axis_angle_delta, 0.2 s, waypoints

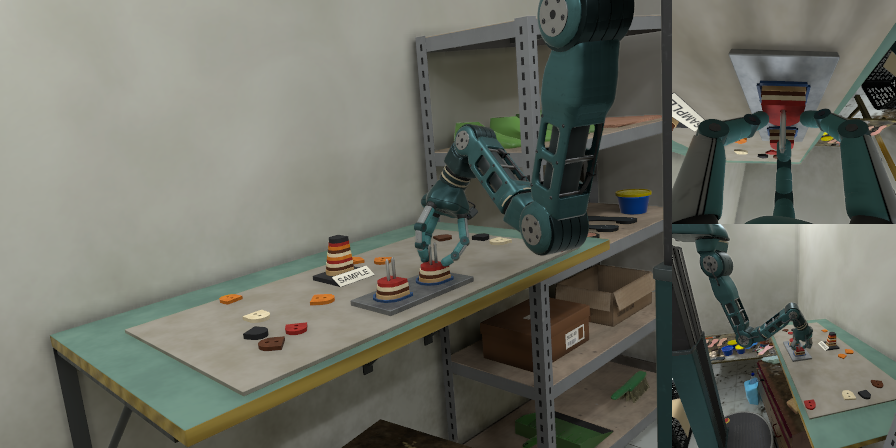R 443 -26 72, 0 49 -87, -88 41 23, 38, tips 0 -29 153, 27 15 152, -19 11 150. Base. Camera -428 905 409, 77 -61 -20, -64 -76 -11

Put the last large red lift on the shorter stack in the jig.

position: 0.0 0.0 0.0; rotation: 0.21 0.97 -0.12 0.6; gripper: 4.4; thumb: 0.0 -0.4 0.0; index: 0.2 0.1 -0.1; middle: -1.0 0.6 0.2
base: 0.0 0.0 0.0
